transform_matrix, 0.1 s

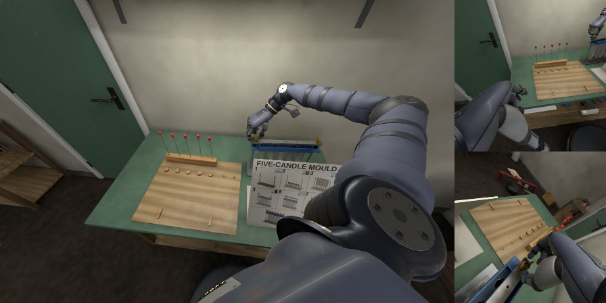R 463 -443 233, 1 -1 -100, 32 95 0, 13, tips 15 29 124, 16 70 125, 6 44 74, -10 41 66, -22 39 59. L 401 341 332, -25 -43 -87, -87 50 0, 72, tips 15 12 123, 16 -105 124, 6 -43 74, -10 -40 66, -22 -39 60. Base. Head -35 47. Camera 116 -45 693, 56 -39 -73, -57 -82 0
right matrix: -0.948 0.320 0.006 0.463 0.320 0.948 -0.006 -0.443 -0.008 -0.004 -1.000 0.233; gripper: 0.013; thumb: 0.015 0.029 0.124; index: 0.016 0.070 0.125; middle: 0.006 0.044 0.074; ring: -0.010 0.041 0.066; little: -0.022 0.039 0.059
left matrix: -0.432 -0.867 -0.247 0.401 -0.753 0.498 -0.430 0.341 0.496 0.000 -0.868 0.332; gripper: 0.072; thumb: 0.015 0.012 0.123; index: 0.016 -0.105 0.124; middle: 0.006 -0.043 0.074; ring: -0.010 -0.040 0.066; little: -0.022 -0.039 0.060
base: 0.000 0.000 0.000
head: -0.609 0.820

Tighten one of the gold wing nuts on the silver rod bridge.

right matrix: -0.758 0.653 0.006 0.461 0.653 0.758 -0.005 -0.443 -0.008 0.000 -1.000 0.232; gripper: 0.000; thumb: 0.017 0.054 0.115; index: 0.019 0.043 0.116; middle: 0.006 0.044 0.072; ring: -0.010 0.041 0.063; little: -0.021 0.039 0.057
left index: 0.016 -0.106 0.124
